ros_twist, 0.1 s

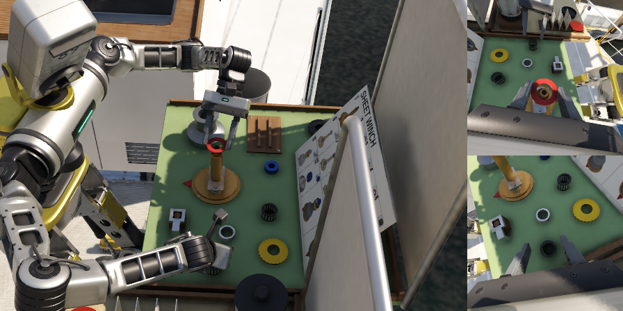R 452 -130 77, 3 59 -81, 100 -5 0, 59. L 393 118 168, -4 -70 -71, -100 6 0, 49. Base. Camera 637 -815 1184, -14 66 -74, 97 25 3

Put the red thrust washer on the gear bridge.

right_twist: {linear: {x: 0.000, y: 0.000, z: 0.000}, angular: {x: 0.00, y: 0.00, z: 0.00}}
right_gripper: {position: 0.059}
left_twist: {linear: {x: 0.004, y: 0.002, z: -0.064}, angular: {x: 0.00, y: 0.00, z: 0.00}}
left_gripper: {position: 0.039}
cmd_vel: {linear: {x: 0.000, y: 0.000}, angular: {z: 0.00}}
